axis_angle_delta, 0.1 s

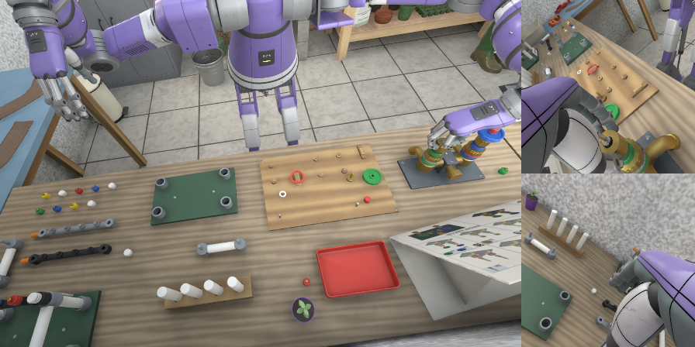R 295 -438 316, 0 0 -100, 100 0 0, 96, tips 15 -12 123, 21 106 124, 4 106 125, -13 107 122. L 457 389 130, 0 1 -100, 17 98 1, 24, tips 15 -28 124, 24 -67 126, 6 -68 125, -10 -40 62. Base. Camera 791 -78 663, -53 -1 -85, 14 99 -9

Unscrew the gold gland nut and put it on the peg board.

right position: 0.0 0.0 0.0
left position: -0.1 0.1 0.0; rotation: -0.02 0.00 1.00 29.0; gripper: 0.9; thumb: 0.2 -1.4 -0.4; index: -0.2 1.0 -0.2; middle: 0.0 0.8 -0.2; ring: 0.0 0.0 -0.2
base: 0.0 0.0 0.0
